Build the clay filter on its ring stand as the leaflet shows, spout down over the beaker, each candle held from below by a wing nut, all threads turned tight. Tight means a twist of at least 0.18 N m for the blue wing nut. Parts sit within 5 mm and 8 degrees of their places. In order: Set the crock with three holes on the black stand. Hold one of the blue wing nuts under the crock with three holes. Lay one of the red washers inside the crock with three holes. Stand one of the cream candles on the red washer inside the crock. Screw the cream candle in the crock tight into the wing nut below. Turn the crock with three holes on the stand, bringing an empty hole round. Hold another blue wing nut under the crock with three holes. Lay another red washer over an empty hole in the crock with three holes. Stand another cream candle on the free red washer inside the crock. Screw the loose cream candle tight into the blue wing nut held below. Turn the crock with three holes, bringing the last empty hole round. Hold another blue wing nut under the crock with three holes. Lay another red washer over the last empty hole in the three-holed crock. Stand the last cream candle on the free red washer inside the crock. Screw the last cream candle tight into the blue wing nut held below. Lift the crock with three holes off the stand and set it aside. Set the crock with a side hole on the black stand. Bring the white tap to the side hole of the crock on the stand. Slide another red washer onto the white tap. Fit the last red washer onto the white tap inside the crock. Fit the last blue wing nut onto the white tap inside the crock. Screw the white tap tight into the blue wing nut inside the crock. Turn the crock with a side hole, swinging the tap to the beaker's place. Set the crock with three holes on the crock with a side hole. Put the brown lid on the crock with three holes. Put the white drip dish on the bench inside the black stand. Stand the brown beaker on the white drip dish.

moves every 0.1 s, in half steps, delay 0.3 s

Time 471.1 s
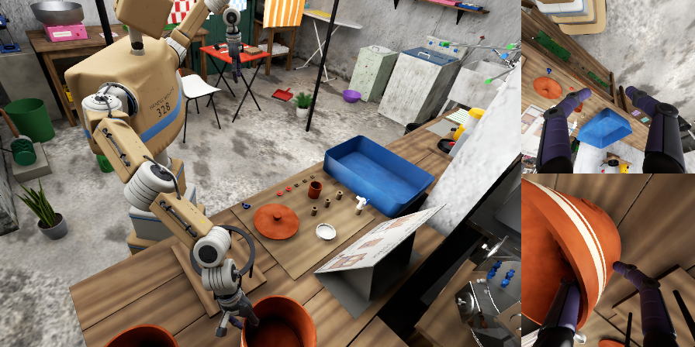C540 R511705326531595489411533532001t500494645i500512646e449616368 L488619549512599499511499599051t500535646i500467647e455552598

hold
Rt500525484
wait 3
R494496504496500489500
R494496504491500478500
R495494502489500471500
R497492501490500469500
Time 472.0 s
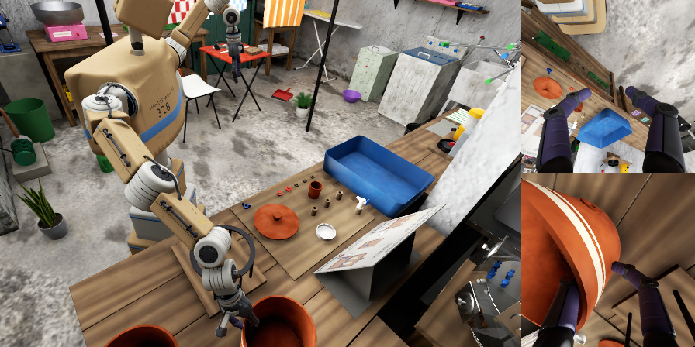C540 R511705326532594488412535532001t500494645i500511645e446615366 L488619549512599499511500599051t500535646i500467647e454552598

R502490501489498468500
R506486501487498467500
R508480502490500469500t500523485i500460476
R505472503492500474500
R503460504t500521487i500456474
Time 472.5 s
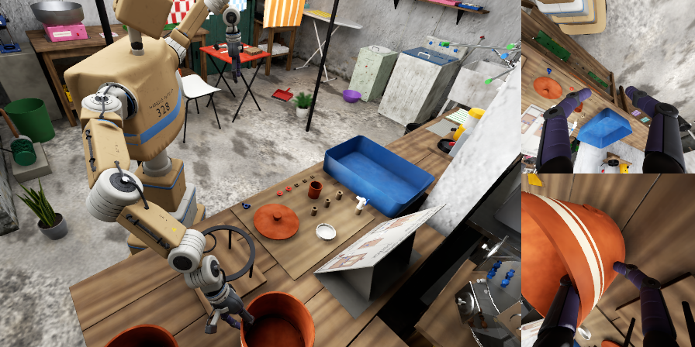C540 R510704326550584480421554529003t500496644i500516646e431614356 L488619549513599499511499599051t500535646i500467647e455552598

R499452502496500485500
R499454502t500520487i500452470
R501458503
R500458504
R498448504
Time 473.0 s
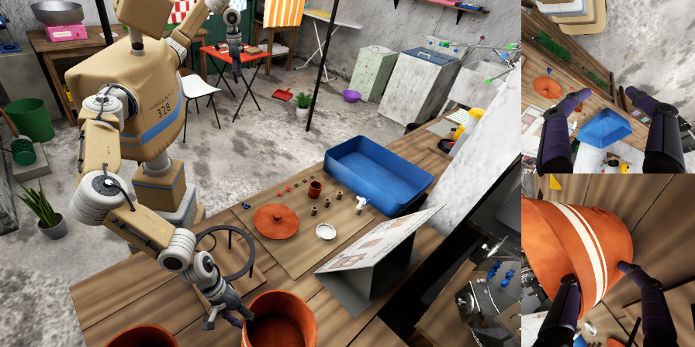C540 R511698325556580478425560527008t500497644i500521649e425611354 L488619549512599499511499599051t500535646i500467647e454552598

R496456503t500519488i500451469
hold
hold
hold
R498484504497500488500
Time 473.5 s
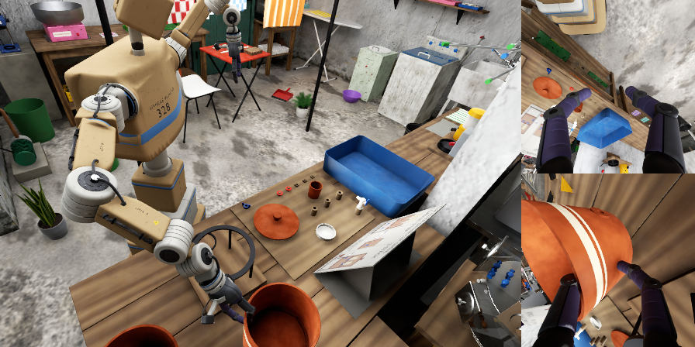C540 R511692326556580478425560527008t500496644i500521649e423609353 L488619549513599499511499599051t500535646i500467647e454552598

R498484504496500485500
R496486503496500485500
Rt500518489i500451468
hold
R500486504497500488500
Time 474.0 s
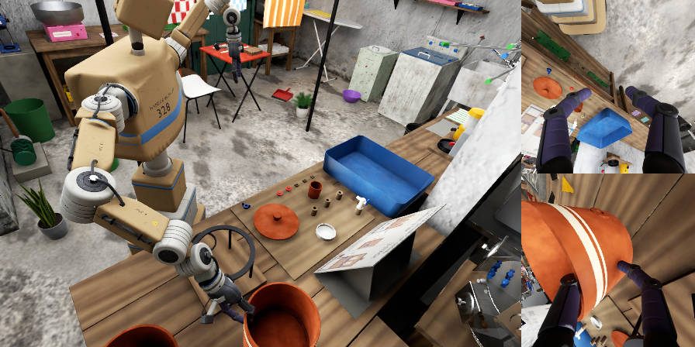C540 R511692326558578478426562527008t500496644i500521649e422609353 L488619549512599499511499599051t500535646i500467647e454552598

hold
R497472512497494488500
R496450527499482488500
R498426541498472490500
R500416551498464490500
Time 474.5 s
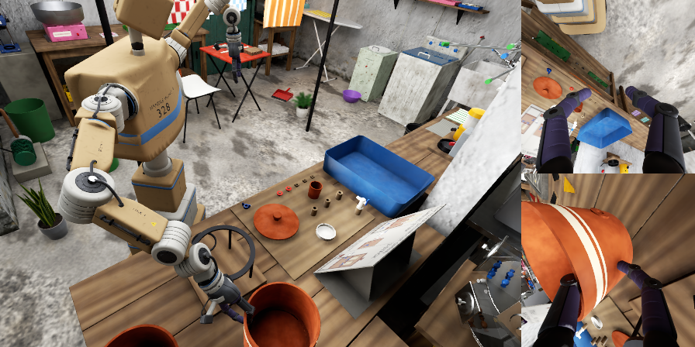C540 R511691326559578478427563526008t500496644i500521649e420609352 L488619549512599499511499599051t500535646i500467647e454552598

R499412553498460490500t500518490i500450467
R499414553498458490500
R500414551497456492500
R499418548499456493500
R499420548500456491500
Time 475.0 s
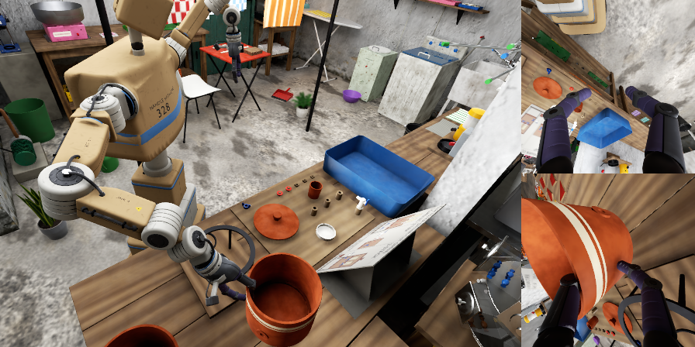C540 R511674338562578496422562502008t500496645i500520648e414604351 L488619549512599499510499599051t500535646i500467647e454552598

R501422549502458492500e530472507 Le504500495
R501426554502458492500e536470508
R500432562502458492500e537474511 Le505498494
R498448570504458491500
R495464577504458491500
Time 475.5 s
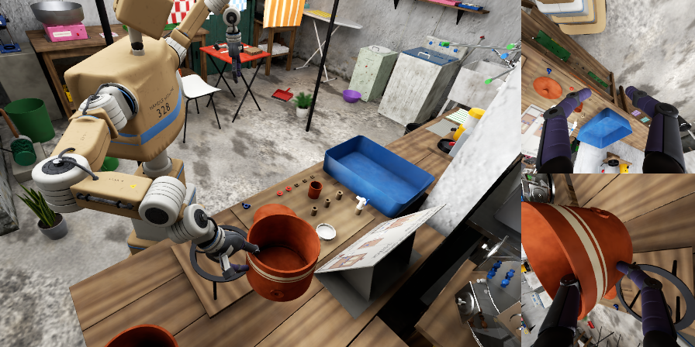C540 R511656350557580518425560472008t500495645i500520648e418598352 L488619549513599499511499599051t500535646i500467647e455551598

R496476582505456494500
R499492586504456495500
R499508586504458495500
R497516585506460496500
R496518578507464494500t500524484i500454472
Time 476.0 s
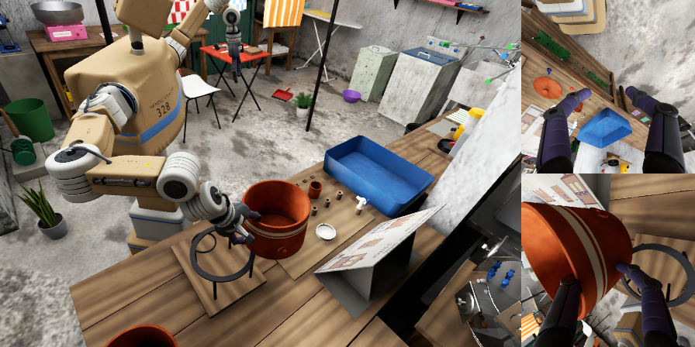C540 R512651370545581537440558445008t500495645i500519648e425594354 L488619549513599499511499599051t500535646i500467647e454552598

R496516569509470495500
R495506548509480495500
R494496526
hold
hold
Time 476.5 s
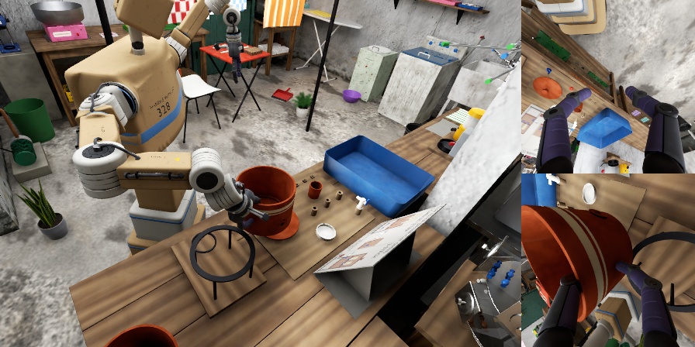C540 R512658388532582548458557430007t500496645i500519648e433595357 L488619549513599499511499599051t500535646i500467647e454552598

R497488501512502497500
R496488503513500500500
R496488503513500500500
R495488502512500497500
R495488502512500497500
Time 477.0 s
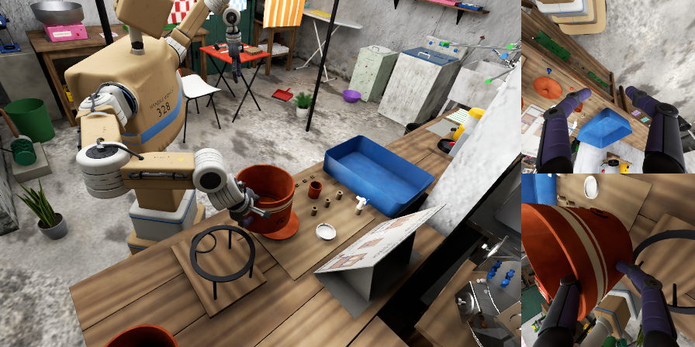C540 R512658389530582549458558430007t500496645i500520648e434595358 L488619549513599499511499599051t500535646i500467647e454552598

hold
hold
hold
hold
R496486503511500496500
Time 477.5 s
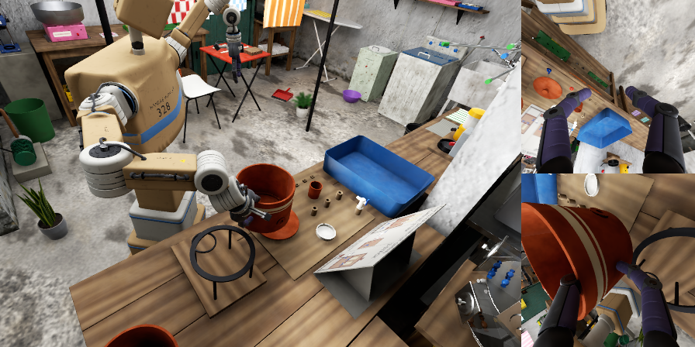C540 R512658389530581551457559431007t500496645i500520648e434595358 L488619549513599499511499599051t500535646i500467647e454552598

R494486504
hold
hold
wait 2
B502502493
B506507480
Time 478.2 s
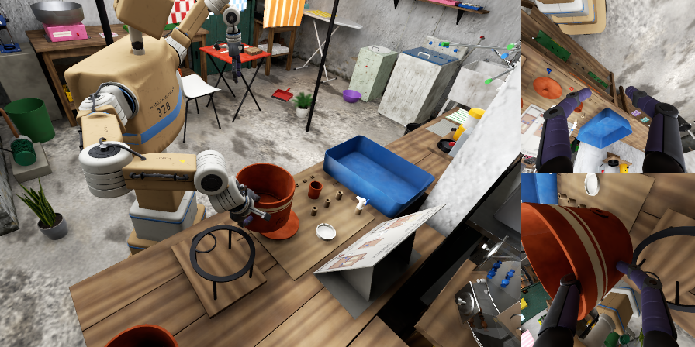C540 R511658389530581551457559432007t500496645i500520648e434595358 L488619549513599499511499599051t500535646i500467647e454552598

B510511465
B514515451
B517518441
R496488501 B519521432
R494488500509500497500 B521523425
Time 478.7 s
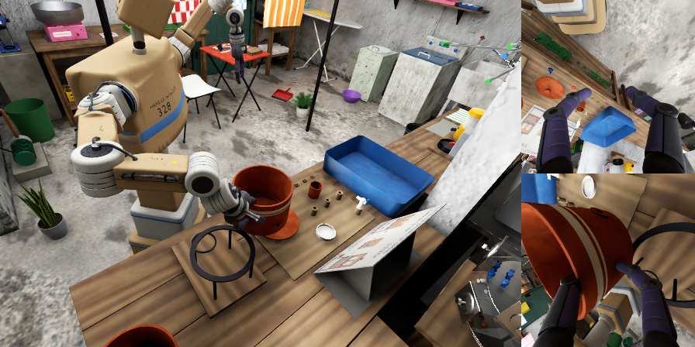C540 R507658385534581549452559435007t500496645i500520648e426595359 L495619545512599498518499598051t500535646i500467647e468552597

B522523423
B522523425
R497488504 B521522429
B519520437
B516517447
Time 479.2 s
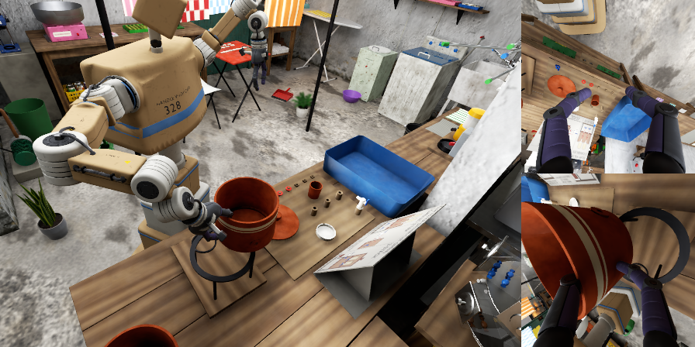C540 R488658371545581539437559449008t500496645i500520648e403595368 L518619530512599495542499591051t500535646i500467647e505552586

B511512459
R496486504508500494500 B507508473
R494486504
hold
hold
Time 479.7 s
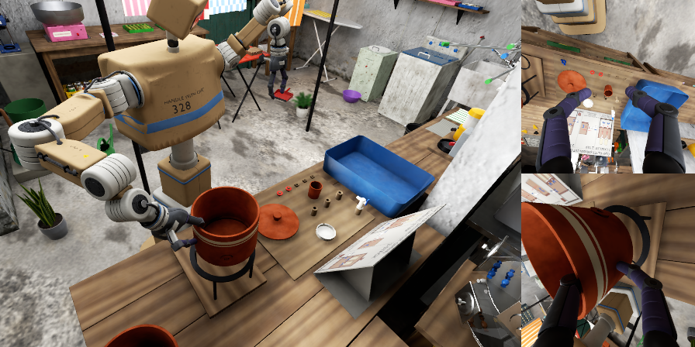C540 R472658364551581530428559463008t500496645i500520648e389595376 L532619514510599493559499581051t500535646i500467647e528552573

R498488504505500491500
hold
hold
hold
R498488504505500489500
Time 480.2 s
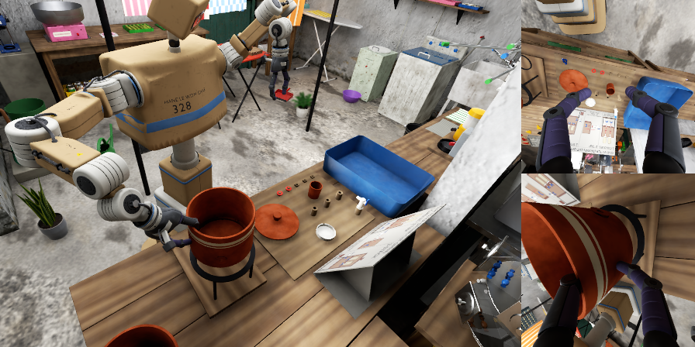C540 R471658364551581529428559464008t500496645i500520648e390595377 L533619514510599493560499580051t500535646i500467647e529552573

hold
R496488504505500491500
hold
R496494502
R494508501
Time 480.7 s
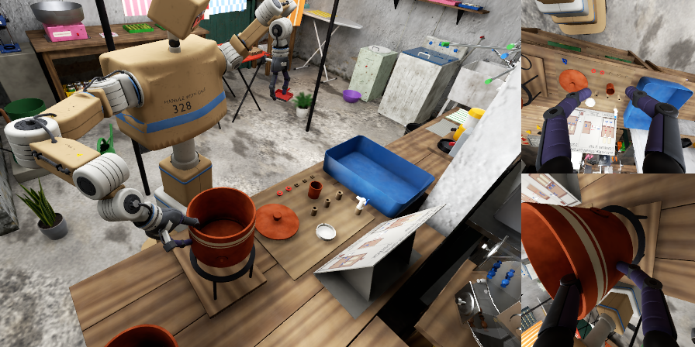C540 R472658364552580529428560463008t500496645i500520648e389595377 L533619514510599493560499580051t500535646i500467647e529552573

R492516499508500495500
R492516499
R494506501
hold
R496488504
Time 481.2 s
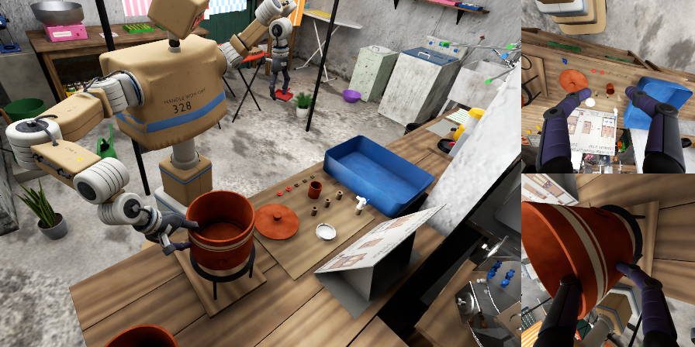C540 R471662364550581530427559464008t500496645i500520648e390597376 L533619514510599493560499580051t500535646i500467647e528552573

hold
hold
hold
hold
hold
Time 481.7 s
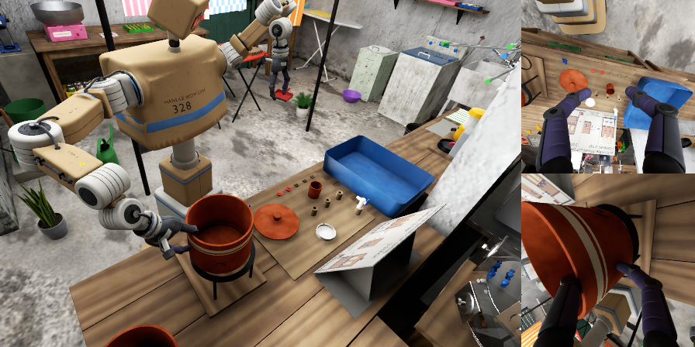C540 R470664363550581530427558464008t500496645i500520648e390597376 L533619514510599493560499580051t500535646i500467647e529552573

hold
hold
hold
hold
hold
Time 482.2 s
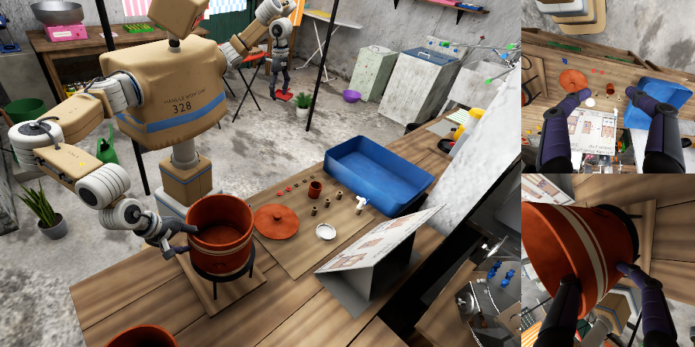C540 R470664363550581530427558464008t500496645i500520648e390597376 L533619514510599493560499580051t500535646i500467647e529552573

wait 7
R498488504
hold
R499490506
R499492506
R499494506
R501492506
R501490506
R499490506
R496494504
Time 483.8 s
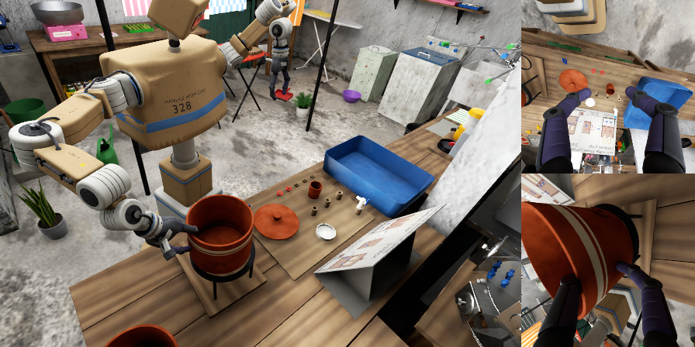C540 R471665364550581530427558464008t500496645i500520648e390598376 L533619514510599493560499580051t500535646i500467647e529552573

R496498504
R498500504
R498498504
hold
hold
